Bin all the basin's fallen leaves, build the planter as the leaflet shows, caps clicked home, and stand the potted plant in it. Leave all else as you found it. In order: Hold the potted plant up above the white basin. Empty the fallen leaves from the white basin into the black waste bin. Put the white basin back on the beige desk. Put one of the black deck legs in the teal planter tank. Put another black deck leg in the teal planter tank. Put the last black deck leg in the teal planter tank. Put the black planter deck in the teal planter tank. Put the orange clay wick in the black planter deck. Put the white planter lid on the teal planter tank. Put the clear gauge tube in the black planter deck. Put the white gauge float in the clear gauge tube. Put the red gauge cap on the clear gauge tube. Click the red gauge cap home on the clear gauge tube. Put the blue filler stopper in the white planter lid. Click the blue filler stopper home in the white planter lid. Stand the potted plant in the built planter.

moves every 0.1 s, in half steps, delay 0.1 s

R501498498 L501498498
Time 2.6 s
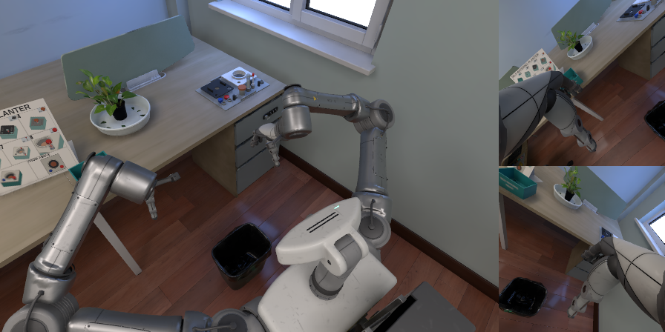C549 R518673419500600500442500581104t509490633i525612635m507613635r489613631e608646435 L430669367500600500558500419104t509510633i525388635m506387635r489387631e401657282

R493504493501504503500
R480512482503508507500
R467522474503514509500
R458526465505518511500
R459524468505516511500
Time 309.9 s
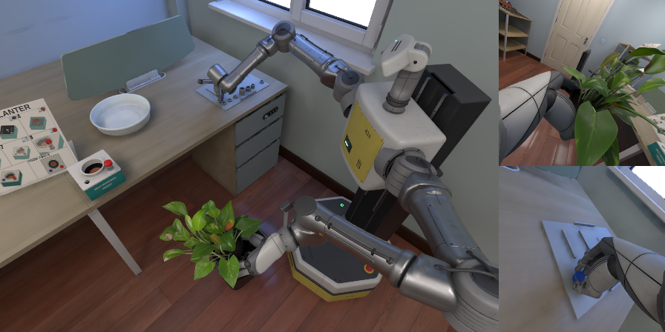C549 R465719565500600500507500600018t515532634i526566636m507566635r489545564e544636565 L491671329416543533537500593071t512492634i525400637m508408635r489453560e601618284

R502434499t501516495e506474498 Lt494484499
R503446501t501516496r500501498 Lt494484499
R503464501t501516496r500501499 Lt494484499
Rt501516496 Lt494484499
R500494500t502516495 Lt494484498
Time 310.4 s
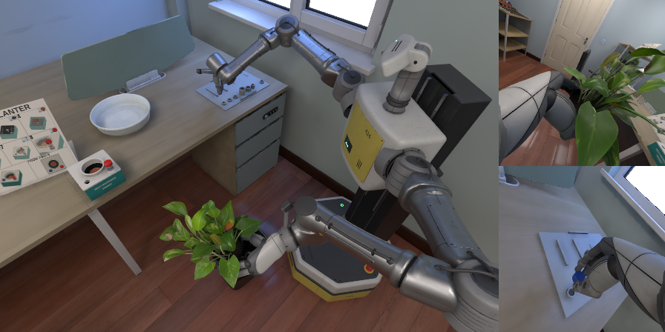C549 R465706565500600500507500600018t515532634i526566636m507566635r489546560e546631565 L491671329416543533537500593071t512492634i525400637m508408635r489453560e601618284

Rt502516495 Lt494484498
Rt502516495 Lt494484498
Rt502516495 Lt494484499
Rt502516495 Lt494484499 B500498505
Rt502516496 Lt494484499 B499494512
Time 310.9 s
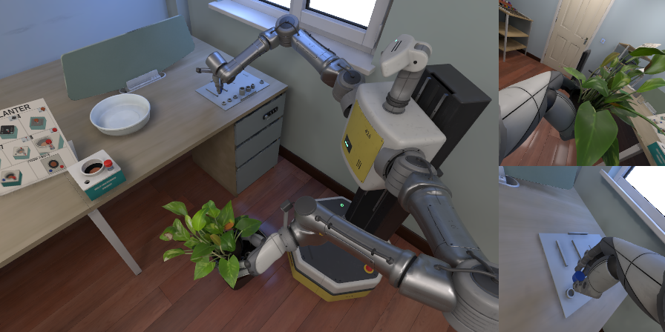C549 R465706565500600500507500600018t515532634i526566636m507566635r489546560e546630565 L491671329416543533537500593071t512492633i525400637m508408635r489453560e601618284

Rt502516496 Lt494484499 B498490521
Rt502516496 Lt494484499 B498486529
Rt502516495 Lt494484499 B497482538
R503498501t502516495 Lt494484499 B497478545
Rt502516495 Lt494484498 B497475552
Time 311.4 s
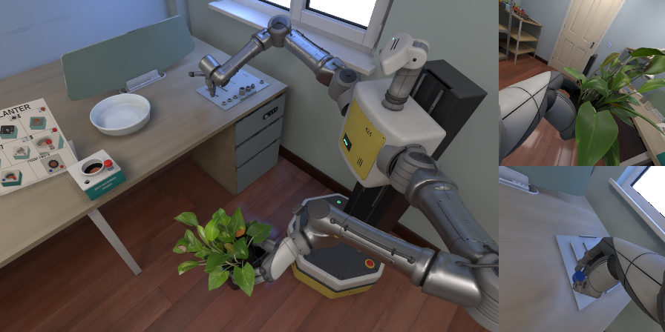C549 R454706556500600500498500600018t515532634i526566636m507566635r489546560e535630563 L500671323414543526528500596071t512492634i525400637m508408635r489453560e614618288

Rt502516495 Lt494484498 B497472559
Rt502516496 Lt494484498 B496469565
Rt502516496 Lt494484499 B496467570
Rt502516496 Lt494484499 B496465574
Rt502516495 Lt494484499 B496463579
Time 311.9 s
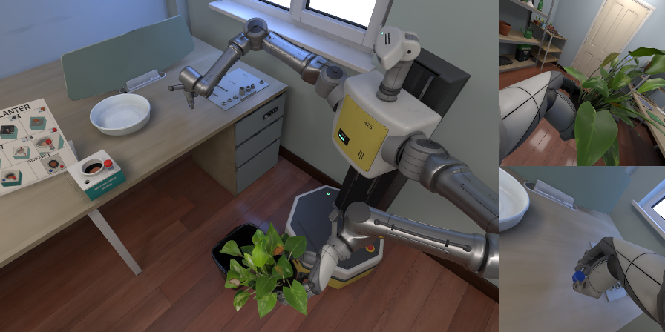C549 R430706530500600500476500597018t515532634i526566636m507566635r489546560e508630554 L527671312410543506507500600071t512492633i525400637m508408635r489453560e646618303

Rt502516495 Lt494484499 B496461582
Rt502516495 Lt494484499 B496460584
Rt502516495i498489496 Lt494484499 B496459585
Rt502516496 Lt494484499 B496459586
Rt502516496 Lt494484498 B496460585
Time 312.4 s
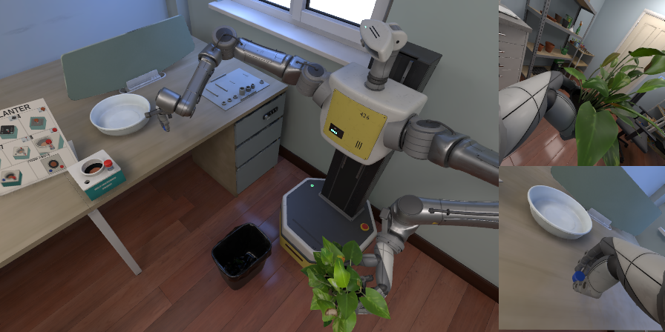C549 R409706486500600500448500586018t515532634i526566636m507566635r489546560e475630532 L565671307412543479477500597071t512492634i525400637m508408635r489453560e682618333

Rt502516496 Lt494484498 B496461583
Rt502517495 Lt494484498 B496461581
Rt502518495 Lt494484499 B496462578
Rt502518495 Lt494484499 B496464575
Rt502519494 Lt494484499 B496467570
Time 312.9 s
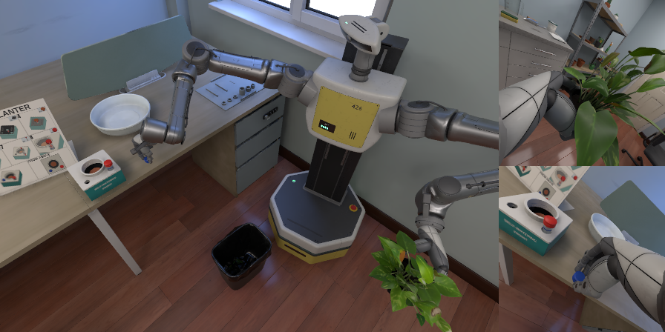C549 R401706438500600500425500566018t515532634i526566636m507566635r489546560e451630502 L604671313423543454449500586071t512492633i525400637m508408635r489453560e707618374

Rt502519494i498489496 Lt494484499 B497470564
Rt502519494 Lt494484499 B497473558
Rt502519494i498488496m499493497 Lt494484499 B497475552
Rt502520494 Lt494484499 B497479544
Rt502520494 Lt494484498 B498483537
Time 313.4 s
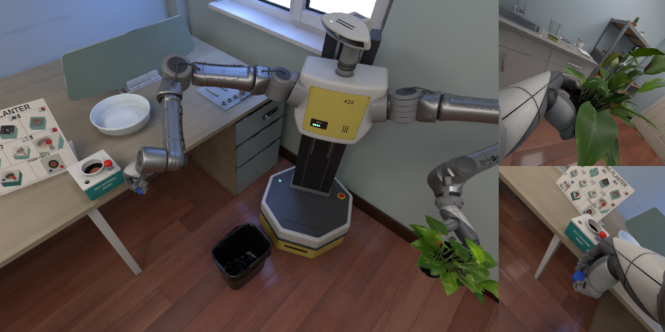C549 R405706400500600500412500548018t516532634i526566636m507566635r489546560e439630474 L631671326435543438431500572071t512492634i525400637m508408635r489453560e718618408

Rt502520494 Lt494484498 B498487529
Rt502521493i497487495 Lt494484498 B498490521
Rt502521493m500493497 Lt494484499 B499494512
Rt502521493 Lt494484499
Rt502521493 Lt494484499
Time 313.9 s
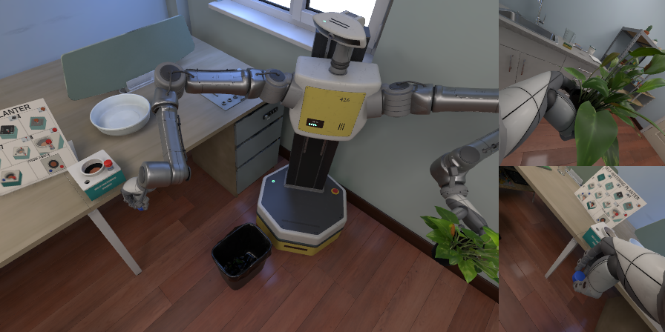C549 R409706385500600500408500539018t516532634i526566635m506566635r489546560e436630462 L641671333442543431424500565071t512492633i525400637m508408635r489453560e720618423

Rt502521493 Lt494484499
Rt502521493 Lt494484499
Rt502521493 Lt494484499
Rt502521493 Lt494484499
Rt502521493 Lt494484498
